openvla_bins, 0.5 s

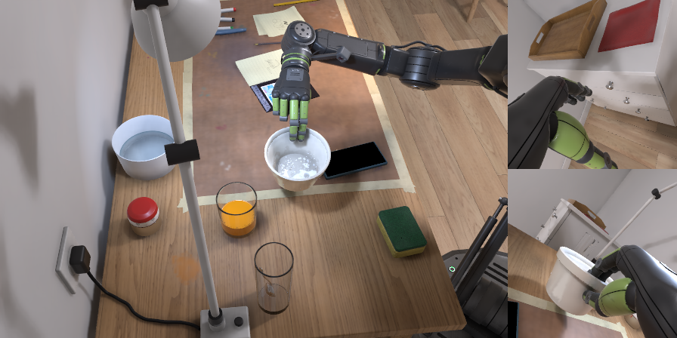R 90 -74 1023, -6 97 22, -11 21 -97, 1, tips 15 43 123, 24 59 125, 7 60 126, -11 43 56, -22 42 51. L 332 167 495, 3 64 77, 64 -60 48, 96, tips 15 12 123, 21 -106 124, 4 -106 125, -13 -107 122, -28 -104 102. Camera 846, -2 -64 -76

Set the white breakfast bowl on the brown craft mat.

80 83 173 130 165 174 0 128 128 128 128 128 128 128 128 128 128 128 128 128 128 128 128 128 128 128 128 128 255 128 128 128 128 128 128 128 128 128 128 128 128 128 128 128
